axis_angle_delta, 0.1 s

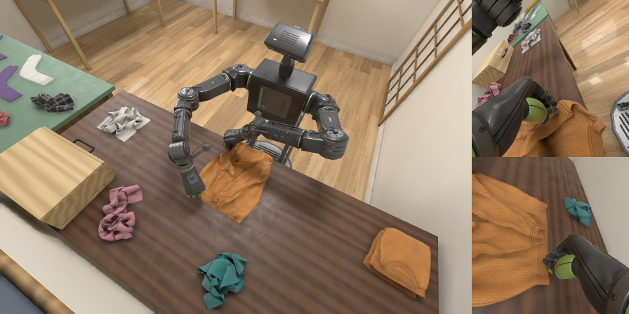R 624 -102 41, -6 -9 -99, 50 86 -10, 0, tips 14 45 123, 23 52 126, 3 50 125, -13 50 122, -27 53 109. L 340 -97 49, 0 -3 -100, -19 98 -3, 0, tips 15 -38 124, 21 -52 126, 3 -49 125, -13 -47 122, -28 -49 109. Base. Camera 910 191 886, -51 -23 -83, -48 88 5

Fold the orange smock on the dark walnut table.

right position: -0.1 -0.3 -0.2; rotation: 0.86 -0.50 0.00 2.2; thumb: 0.0 -0.6 0.0; index: 0.1 0.4 0.0; middle: -0.1 0.6 0.1; ring: 0.0 0.5 0.0; little: -0.1 0.4 0.0
left position: 0.0 0.0 0.0; thumb: 0.6 -4.1 -2.5; index: -0.2 2.5 -1.2; middle: 0.2 1.1 -0.7; ring: 0.0 0.0 0.0; little: 0.0 0.1 0.0
base: 0.0 0.0 0.0
